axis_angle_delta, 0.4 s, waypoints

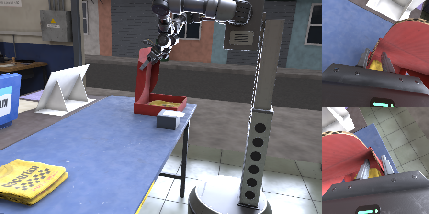R 621 -124 1098, 61 -11 -79, -19 -98 -1, 34. L 611 139 1098, 60 16 -78, 27 -96 1, 35. Base. Camera 11 1652 1331, 28 -92 -28, -95 -31 4

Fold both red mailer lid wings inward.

right position: 0.0 -0.6 0.0; rotation: -0.08 0.00 1.00 9.4; gripper: 5.0
left position: -0.1 0.5 0.0; rotation: 0.02 -0.01 -1.00 9.2; gripper: 5.0
base: 0.0 0.0 -0.1
